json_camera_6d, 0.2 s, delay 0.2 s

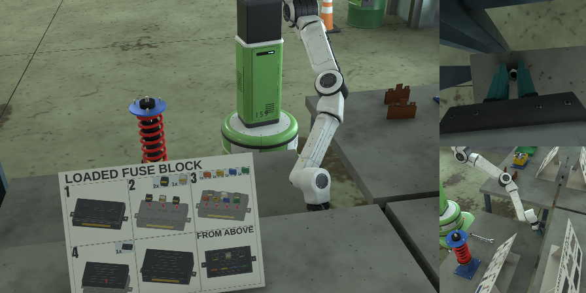R 320 322 1471, 15 99 7, -97 16 -18, 19. Base. Camera 1079, -4 -85 -53
{"arm": {"position": [0.320, 0.322, 1.471], "rotation": [0.189, 0.045, -0.981, -0.971, 0.160, -0.180], "gripper": 0.019}, "base": [0.000, 0.000, 0.000]}

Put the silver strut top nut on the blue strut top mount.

{"arm": {"position": [0.319, 0.313, 1.466], "rotation": [0.188, 0.045, -0.981, -0.971, 0.160, -0.179], "gripper": 0.000}, "base": [0.000, 0.000, 0.000]}
